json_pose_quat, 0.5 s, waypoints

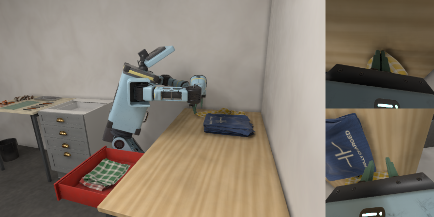R 502 -89 1000, 5 8 -100, -88 47 0, 33. L 564 173 855, 12 -11 -99, 68 73 0, 2. Base. Camera -40 -1550 1448, 16 94 -29, 98 -18 -5
{"right": {"position": [0.502, -0.089, 1.000], "rotation": [0.042, -0.515, 0.856, 0.022], "gripper": 0.033}, "left": {"position": [0.564, 0.173, 0.855], "rotation": [0.079, 0.366, 0.927, -0.030], "gripper": 0.002}, "base": [0.000, 0.000, 0.000]}

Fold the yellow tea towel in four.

{"right": {"position": [0.508, -0.084, 0.996], "rotation": [0.045, -0.534, 0.844, 0.025]}, "left": {"position": [0.544, 0.185, 0.855], "rotation": [0.070, 0.374, 0.924, -0.027], "gripper": 0.000}}
